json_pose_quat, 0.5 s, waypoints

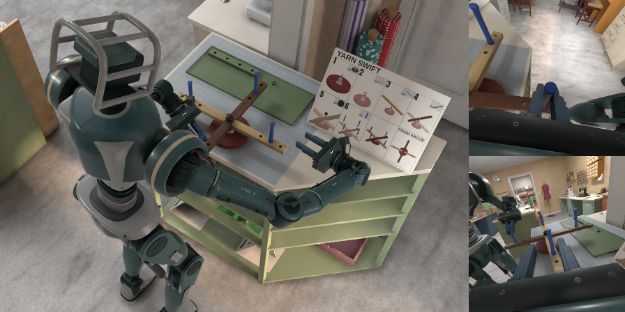R 479 -333 191, -1 100 -8, 100 1 0, 38. L 285 -62 143, 5 -79 -62, -100 -6 -1, 13. Base. Camera -477 -877 1598, 44 39 -81, 67 -74 1
{"right": {"position": [0.479, -0.333, 0.191], "rotation": [0.480, -0.517, -0.523, -0.478], "gripper": 0.038}, "left": {"position": [0.285, -0.062, 0.143], "rotation": [0.299, 0.652, -0.619, 0.320], "gripper": 0.013}, "base": [0.000, 0.000, 0.000]}

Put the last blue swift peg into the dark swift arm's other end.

{"left": {"position": [0.285, -0.062, 0.138], "rotation": [0.299, 0.653, -0.618, 0.320], "gripper": 0.011}}
